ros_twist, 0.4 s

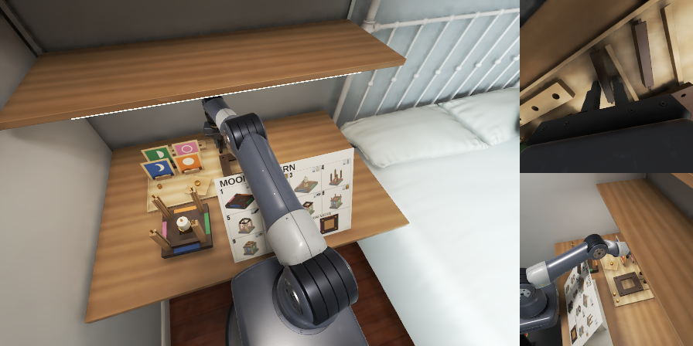R 729 109 24, 0 0 -100, -25 -97 0, 24. Base. Camera 13 133 735, 58 -17 -80, -28 -96 0

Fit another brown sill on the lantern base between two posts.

twist: {linear: {x: 0.001, y: 0.000, z: 0.000}, angular: {x: 0.00, y: 0.00, z: 0.00}}
gripper: {position: 0.000}
cmd_vel: {linear: {x: 0.000, y: 0.000}, angular: {z: 0.000}}
